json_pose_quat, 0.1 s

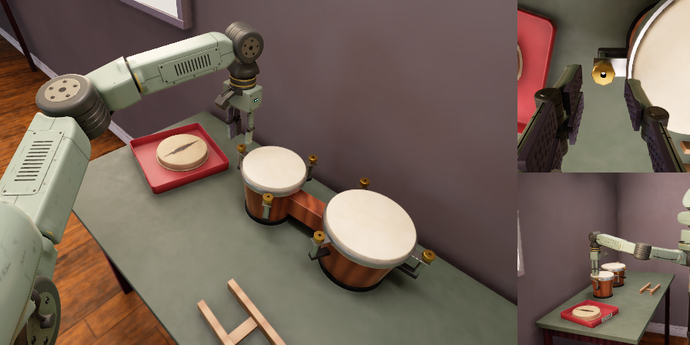R 797 -209 208, 0 -1 -100, -55 -84 0, 37. Base. Camera 122 -303 697, 74 4 -68, 12 -99 7
{"arm": {"position": [0.797, -0.209, 0.208], "rotation": [0.003, 0.958, -0.286, 0.002], "gripper": 0.037}, "base": [0.000, 0.000, 0.000]}

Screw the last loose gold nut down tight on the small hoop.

{"arm": {"position": [0.779, -0.196, 0.240], "rotation": [0.013, 0.958, -0.286, 0.016], "gripper": 0.077}}
